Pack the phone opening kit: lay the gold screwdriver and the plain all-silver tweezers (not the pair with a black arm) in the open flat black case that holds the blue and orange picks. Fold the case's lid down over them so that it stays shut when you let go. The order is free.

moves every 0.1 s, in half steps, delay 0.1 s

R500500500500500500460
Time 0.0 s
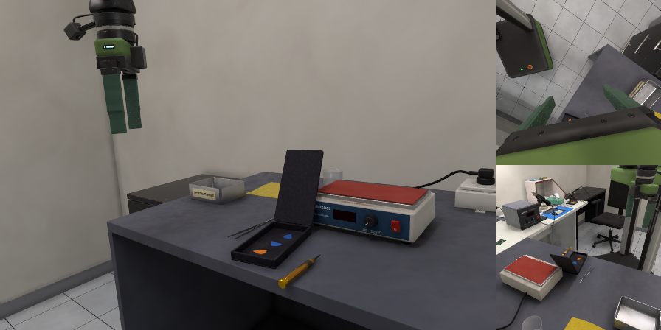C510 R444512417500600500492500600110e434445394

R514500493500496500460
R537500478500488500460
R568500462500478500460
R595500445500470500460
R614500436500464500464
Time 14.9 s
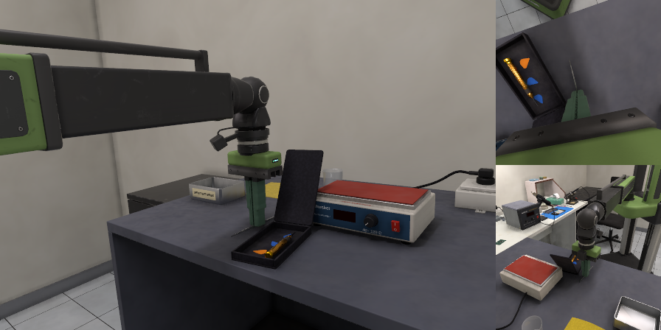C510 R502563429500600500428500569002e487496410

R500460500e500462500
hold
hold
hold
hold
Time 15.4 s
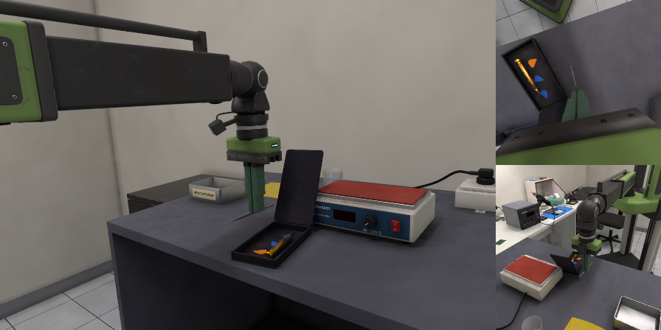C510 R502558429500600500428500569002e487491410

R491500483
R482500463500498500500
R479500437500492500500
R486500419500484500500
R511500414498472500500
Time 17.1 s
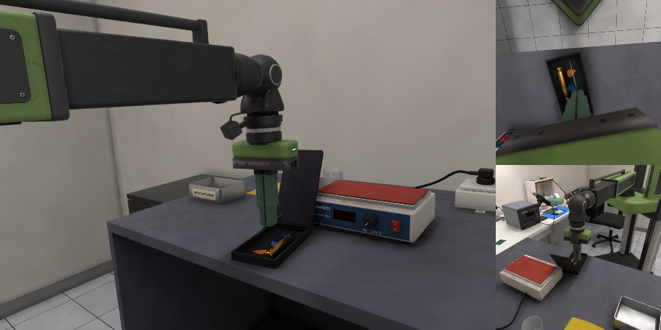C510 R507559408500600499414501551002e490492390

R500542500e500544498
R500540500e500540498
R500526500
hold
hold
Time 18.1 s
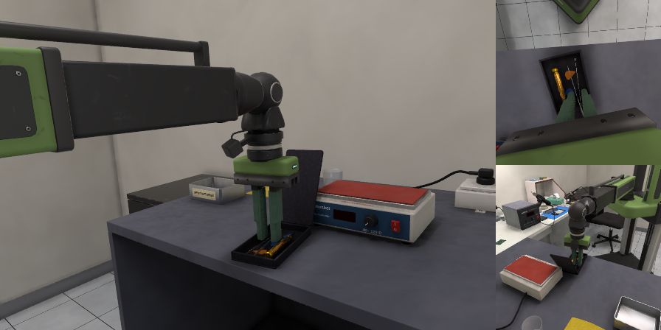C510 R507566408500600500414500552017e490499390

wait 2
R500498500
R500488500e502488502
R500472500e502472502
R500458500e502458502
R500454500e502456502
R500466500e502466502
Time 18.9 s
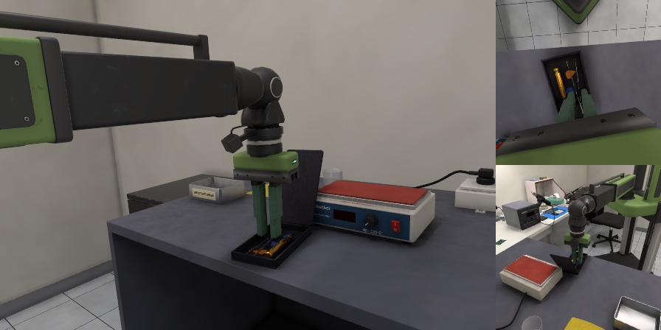C510 R507561408500600500414500552017e490494390

hold
hold
hold
hold
R489498521494496494540
R475498545491490487540
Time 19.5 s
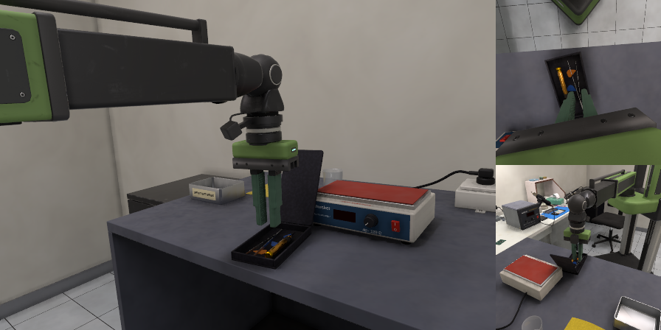C510 R507558408500600500414500551017e489491390

R460496572485484479540
R449492591481480473540
R448488607480476471531
R457482618480474469500
R485478619480480469500
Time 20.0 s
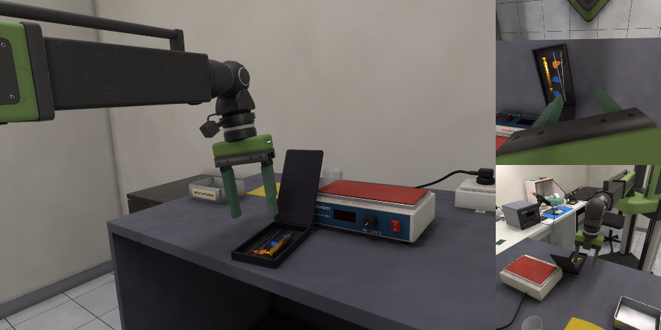C510 R499557424516598490410519540080e472491413

R515472619478486467500
R538466612476494467500
R549462601476500467500
R554464577477502473500
R557468549479502479500
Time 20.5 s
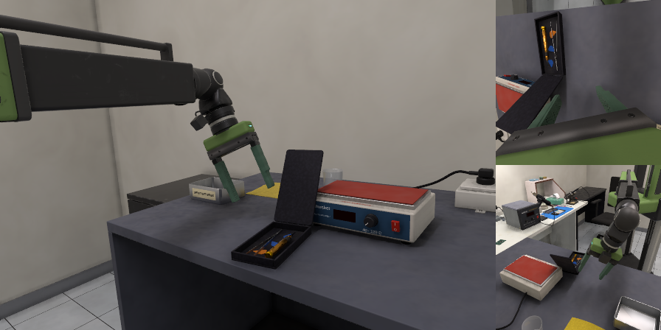C510 R503551446537590476414543529080e467491442

R559480515483498489500
R555486487484494497500
R536484464482494499500
R513474451476492495500
R493468444474492491500
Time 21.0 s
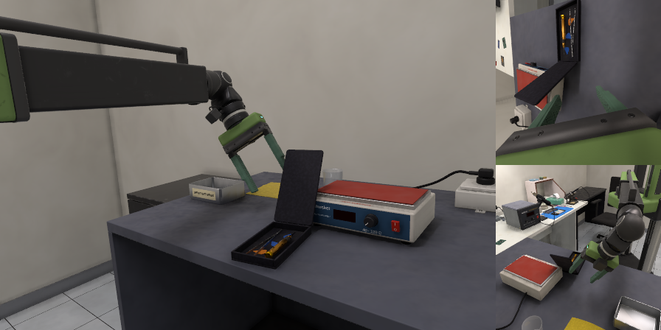C510 R512547447543584466417551521080e472491447

R483466439475492489500
R482466435479490489500
R480468433481486489500
R480472431489480487500
R482476429495476486500
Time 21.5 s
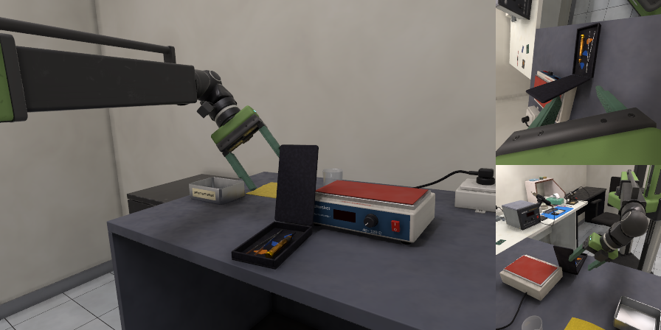C510 R509541434552575458420559506080e463491438

R486482423499480488500
R495486418498484492500
R503494414500492496500
R509500414502498498500
R511510418512510501500
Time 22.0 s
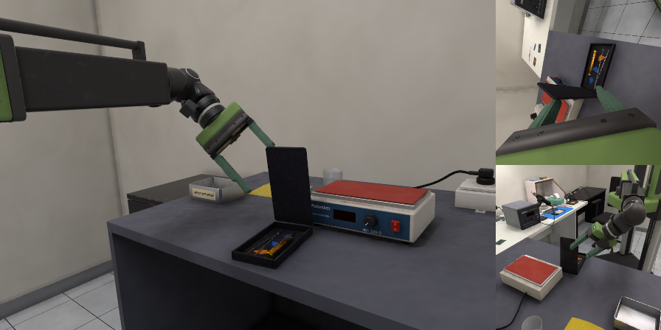C510 R508538419561570464424564497080e456491419

R508520422522520501500
R502522426528528500500
R490520427532532496500
R480516429532536494500
R474514430530536494500
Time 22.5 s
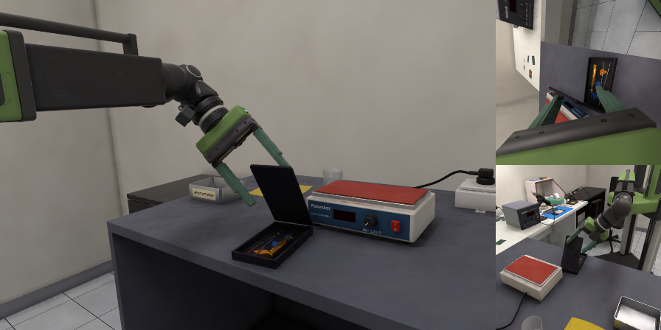C510 R508542404557575467425564518080e458491403

R473510442524530495500
R478508457516522497500
R485504473510514499500
hold
hold
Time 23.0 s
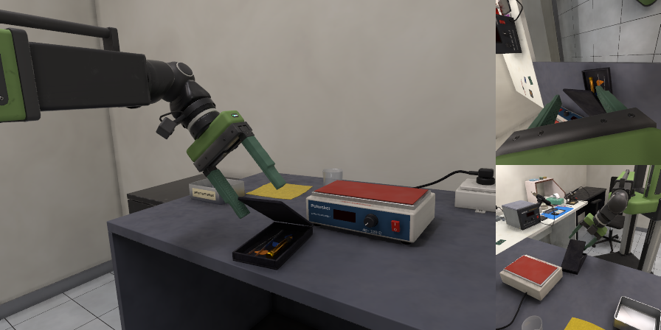C510 R504543394554578468432563539080e455491394

R498500498500500500500
R500500500
hold
hold
R500510500e500510500
R500526500e500528500
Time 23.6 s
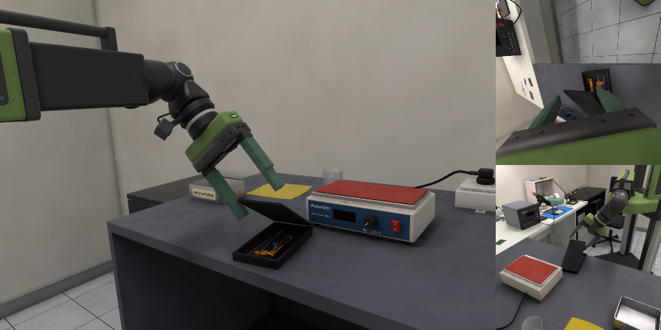C510 R504544394554578468432562539080e455491394

R500544500e500544500
R500554500e500554500
R502552500e500552500
R500536500e500538500
hold
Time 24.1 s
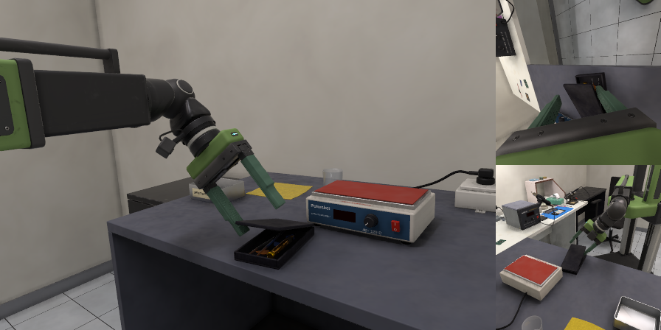C510 R503553394554578468432562539080e455500394

hold
R500502500
hold
hold
R498504496502500502500
R496510494504500504500
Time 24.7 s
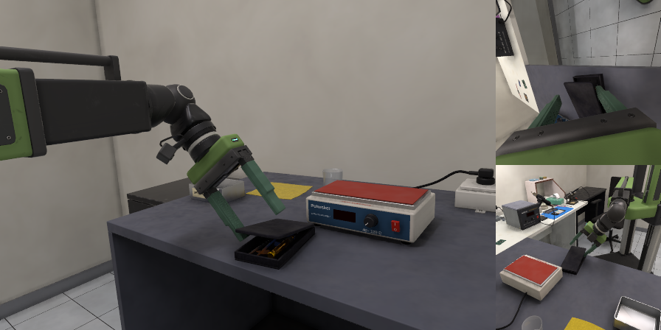C510 R503553394554578468432562539080e455501394

R494512492506500506500
R492514492506500508500
R490512491506502508500
R490510493506502508500
R490510495504500506500
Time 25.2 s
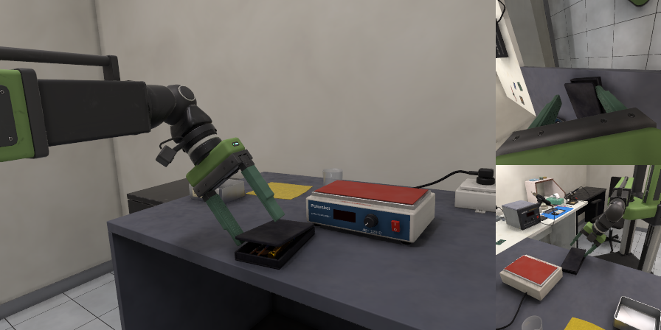C510 R502556392550581471430558542080e456501391

R490508495504500506500
R490506497
R486504501
R480500507500500500500
R473496513498500496500
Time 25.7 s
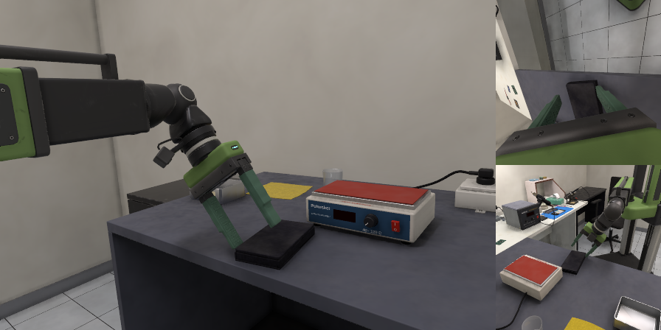C510 R500557392547584472428555543080e455501389

R471492516496500494500
R475490517494500494500
R483492511496500496500
hold
hold
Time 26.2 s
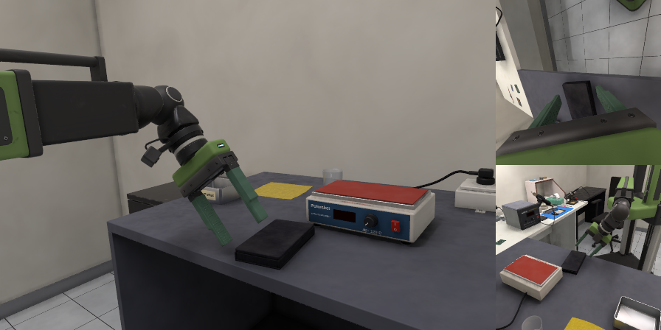C510 R495556395550581470430558541080e449501393

hold
hold
R500496500
R500484500e500482500
R500464500e498466500
R500446500e496450502
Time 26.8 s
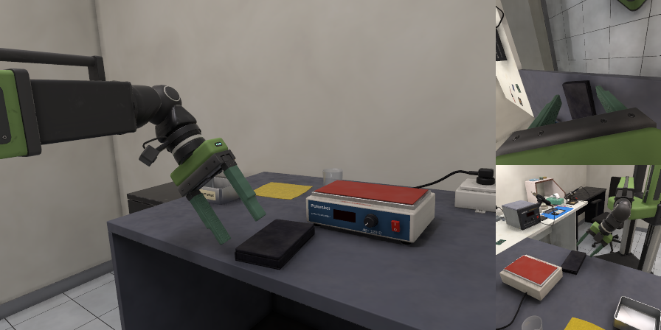C510 R495554395550581470430558541080e449499393

R500430500e494442504
R500426500e492438504
R500426500e494438504
R500430500e498438502
R500440500e502438498
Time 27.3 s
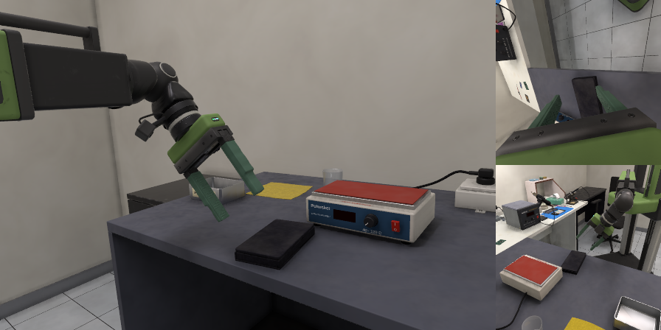C510 R495542395551580470431560541080e448487393

R500458500e504452496
hold
hold
hold
hold
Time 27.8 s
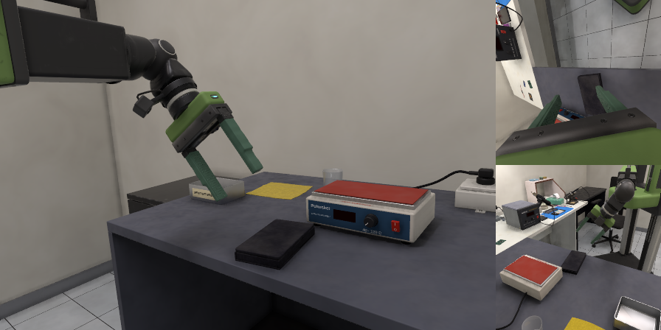C510 R495536395550581470430558541080e449481393

hold
hold
hold
hold
hold
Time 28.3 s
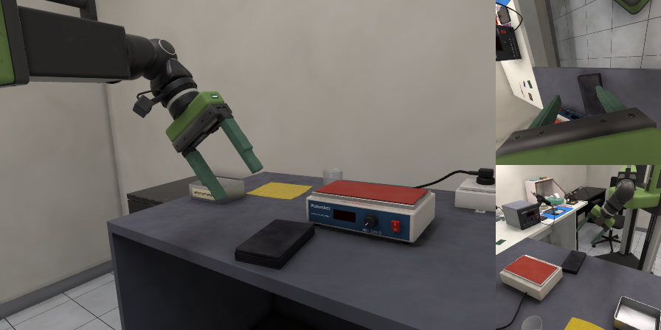C510 R495536395550581470430558541080e449481393

hold
hold
hold
hold
hold
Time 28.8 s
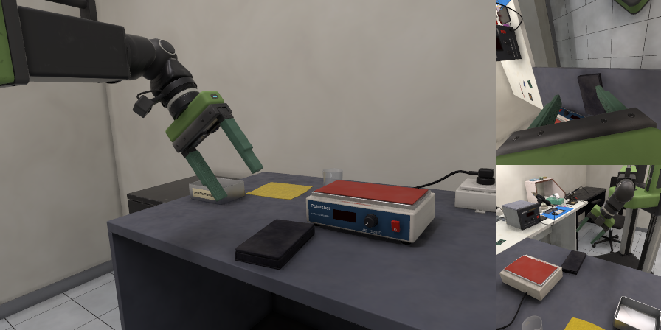C510 R495536395550581470430558541080e449481393

done
